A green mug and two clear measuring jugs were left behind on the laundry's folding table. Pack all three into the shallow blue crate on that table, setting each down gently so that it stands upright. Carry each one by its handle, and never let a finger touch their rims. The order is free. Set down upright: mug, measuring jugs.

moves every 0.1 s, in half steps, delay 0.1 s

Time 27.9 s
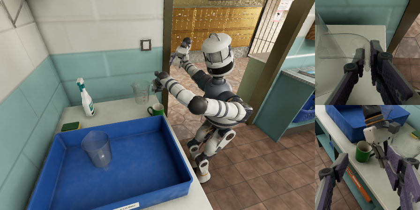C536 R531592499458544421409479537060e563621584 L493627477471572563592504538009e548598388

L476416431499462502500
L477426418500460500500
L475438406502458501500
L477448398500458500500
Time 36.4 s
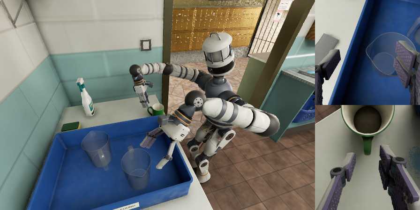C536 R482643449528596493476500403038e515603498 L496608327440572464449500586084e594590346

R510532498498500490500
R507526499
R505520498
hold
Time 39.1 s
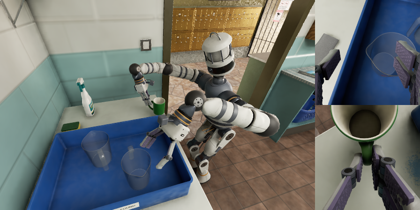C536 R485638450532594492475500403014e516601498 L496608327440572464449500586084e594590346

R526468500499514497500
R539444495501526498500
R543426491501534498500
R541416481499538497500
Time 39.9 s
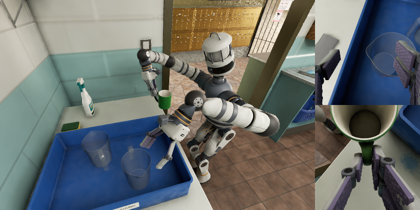C536 R497615443527594479438500421014e521588503 L496608327440572464449500586084e594590346

R511456450501542498500
R506464446500542500500
R505474443500542500500
R501482442498542499500
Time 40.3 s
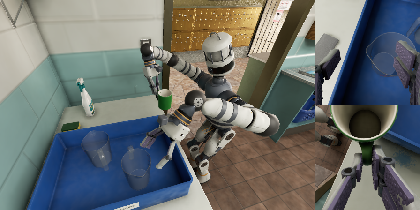C536 R498608432519594472417500445014e525584496 L496608327440572464449500586084e594590346

R500490441498542499500
R498496440498542499500
R498504440498542499500
R496512439498542499500
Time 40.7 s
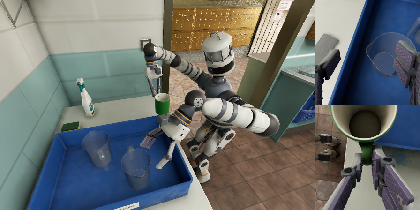C536 R498608422512594468406501467014e528584488 L496608327440572464449500586084e594590346

R494520439497542501500
R493528440497542501500
R493536440498542499500
R493546440498542499500
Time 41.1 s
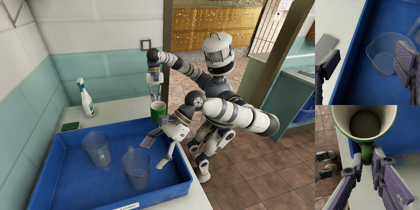C536 R497614409501594466400501498014e531585481 L496608328440572464449500586084e594590346

R491556441500540500500
R492566444499538502500
R492574448498536499500
R493578456498532499500
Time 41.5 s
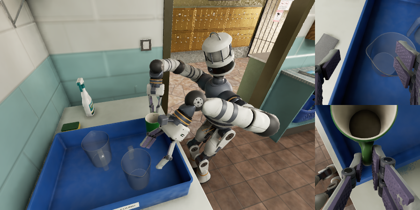C536 R496625399493594467402500521014e532590474 L496608327440572464449500586084e594590346

R493578462498526499500
R493572471499516502500
R494566478
R496556485
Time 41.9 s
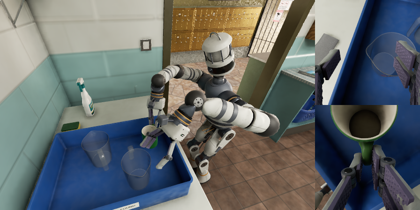C536 R494640393489594468406500533014e531596471 L496608327440572464449500586084e594590346

R497548488
R498538490
R498530495
R499518497
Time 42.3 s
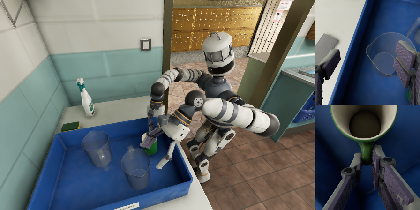C536 R494648391489594468406500533014e530600470 L496608327440572464449500586084e594590346

R498510499
R500504500
hold
R500500500
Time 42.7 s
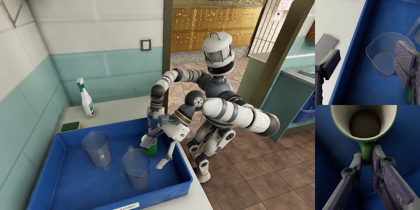C536 R494649391489594468405500533014e529600471 L496608327440572464449500586084e594590346

hold
hold
R500502500500500500534
hold
hold
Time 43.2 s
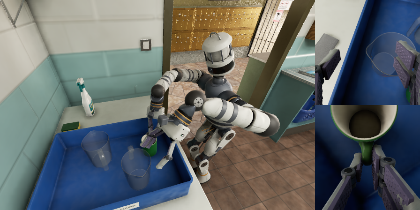C536 R494649391489594468405500533014e529600470 L496608328440572464449500586084e594590346

hold
hold
hold
hold
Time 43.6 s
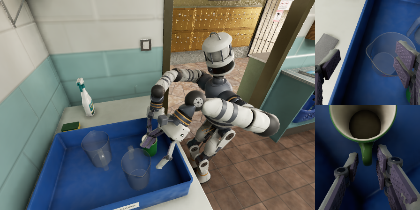C536 R494649391489594468405500533048e529600470 L496608327440572464449500586084e594590346

hold
R502496501
R502484505
R503466512
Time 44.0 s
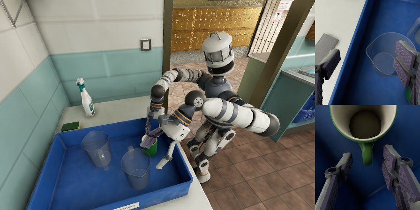C536 R494648391489594468405500533048e529600471 L496608327440572464449500586084e594590346

R506444520
R511426529
R515412541
R518404554500500500540e507434553
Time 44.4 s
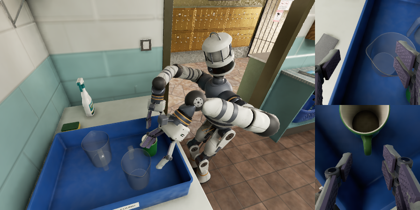C536 R496635396489594468406500533048e529592476 L496608327440572464449500586084e594590346

R521406566500500500540
R526416575501500498540
R527430577501500498540
R525448572501500498540
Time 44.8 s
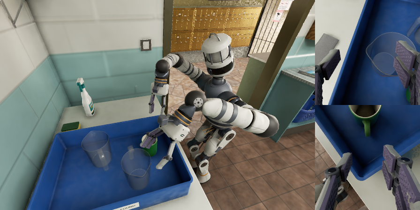C536 R501619410488594467406500533061e530580490 L496608327440572464449500586084e594591346

R519466561501500498529
R516476548
R511490531
hold
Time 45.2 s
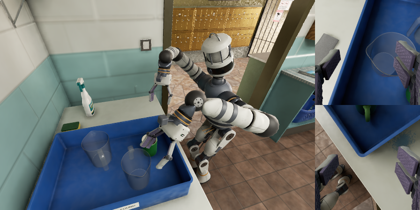C536 R504614419488594467406500533090e531576501 L496608328440572464449500586084e594591346

hold
hold
hold
hold
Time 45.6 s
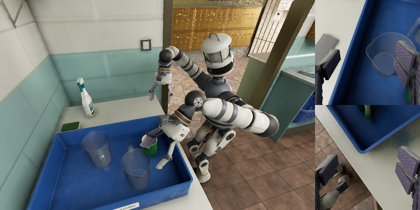C536 R504614420489594467406500533090e531576501 L496608327440572464449500586084e594591346

hold
hold
hold
hold
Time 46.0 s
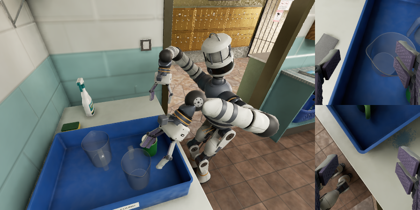C536 R504614420489594467406500533090e531576501 L496608327440572464449500586084e594591346

hold
hold
hold
hold
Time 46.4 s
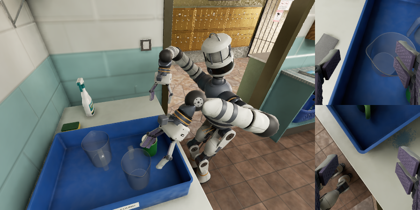C536 R504614420489594467406500533090e531576501 L496608327440572464449500586084e594591346

done
